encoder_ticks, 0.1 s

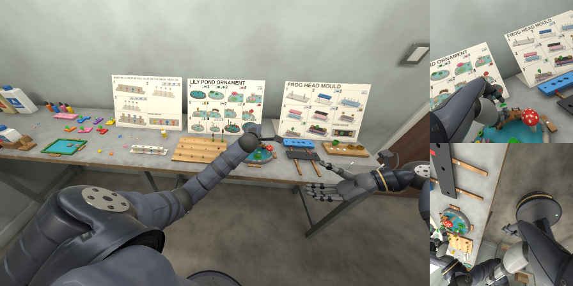R joints 53 29 -40 76 100 -93 117, 557 -62 129, -21 98 -4, -9 -6 -99, 96, tips 15 -12 123, 21 106 124, 4 106 125, -13 107 122, -28 104 102. L joints 30 12 -20 97 -13 -65 54, 690 184 82, 52 -12 -84, -79 -44 -42, 7, tips 15 -31 125, 16 -63 126, 7 -44 69, -10 -41 61, -21 -40 55. Torso joints 629. Base. Head 35 42. Camera 119 48 548, 61 43 -67, 57 -82 0
2657,2372,1589,2910,3188,993,3378,96,15,-12,123,21,106,124,4,106,125,-13,107,122,-28,104,102,2385,2179,1819,3154,1905,1312,2667,7,15,-31,125,16,-63,126,7,-44,69,-10,-41,61,-21,-40,55,629,0,0,2048,2446,2526

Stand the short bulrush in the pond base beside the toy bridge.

2657,2372,1589,2910,3188,993,3378,96,15,-12,123,21,106,124,4,106,125,-13,107,122,-28,104,102,2385,2179,1818,3154,1905,1312,2667,14,15,-26,125,15,-68,126,7,-44,70,-10,-40,64,-21,-39,57,629,0,0,2048,2446,2526
